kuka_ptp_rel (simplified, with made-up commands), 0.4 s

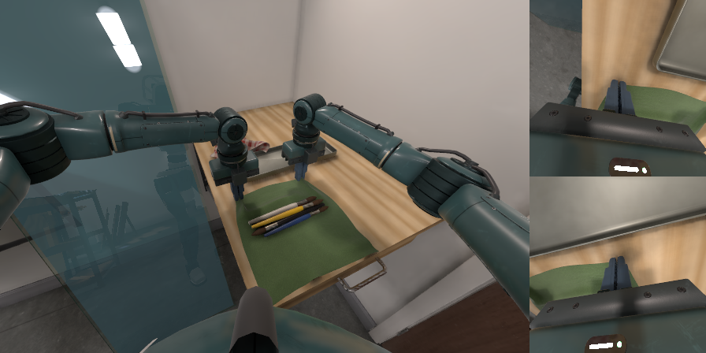R joints 73 18 -68 63 68 -98 19, 576 -125 833, -1 0 -100, 38 -93 0, 2. L joints 93 18 -103 81 95 -78 84, 502 56 833, -1 0 -100, 37 -93 0, 2. Torso joints 314. Base. Head -2 42. Camera 112 -3 1249, 74 -3 -67, -4 -100 0

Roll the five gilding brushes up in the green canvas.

R: PTP_REL {A1 -0.08, A2 -0.05, A3 0.01, A4 0.39, A5 -0.03, A6 -0.09, A7 0.40}
R: GRIP(4.2)
L: PTP_REL {A1 0.02, A2 -0.34, A3 0.15, A4 -0.36, A5 0.07, A6 -0.17, A7 -0.02}
L: GRIP(5.0)
